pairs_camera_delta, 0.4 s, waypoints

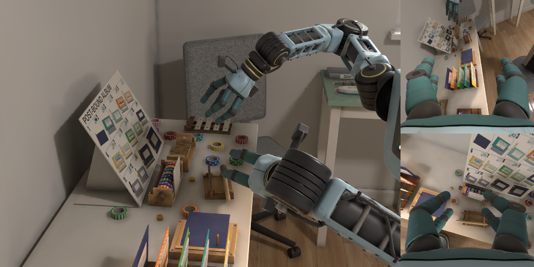R 31 -63 1412, -69 67 28, -16 -51 84, 56, tips 19 -37 131, 19 36 131, -19 36 131, -19 -36 131. L 112 79 919, -7 8 99, 91 42 3, 112, tips 19 66 131, 19 -66 131, -19 -66 131, -19 66 131. Base. Camera 814, 0 -91 -42

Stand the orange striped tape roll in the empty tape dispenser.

R: position x=-32 y=+95 z=+16 rotation rx=-6.6 ry=+26.4 rz=+0.5 grip=+1 thumb thumb_x=+0 thumb_y=+0 thumb_z=+0 index index_x=+0 index_y=+0 index_z=+0 middle middle_x=+0 middle_y=+0 middle_z=+0 ring ring_x=+0 ring_y=+0 ring_z=+0 | L: position x=+0 y=-1 z=+1
